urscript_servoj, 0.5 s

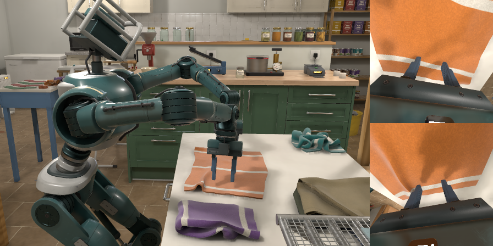R joints 104 24 -112 93 -81 89 -13, 463 -137 835, -5 -26 -96, 98 -19 0, 50. L joints 108 27 -118 90 107 -72 -41, 495 127 833, -1 0 -100, -99 13 1, 52. Torso joints 277. Base. Camera 392 -1148 1312, -5 96 -28, 100 5 0
servoj([1.8142, 0.4119, -1.9511, 1.6237, -1.4190, 1.5494, -0.2354]) # right
rq_move(140) # right
servoj([1.8844, 0.4764, -2.0542, 1.5771, 1.8688, -1.2495, -0.7234]) # left
rq_move(134) # left
set_torso([0.277])
set_base([0.000, 0.000, 0.0000])

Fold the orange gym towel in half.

servoj([1.7769, 0.4027, -1.9674, 1.6117, -1.4483, 1.5186, -0.2301]) # right
servoj([1.8453, 0.4703, -2.0636, 1.5691, 1.8393, -1.2202, -0.7178]) # left
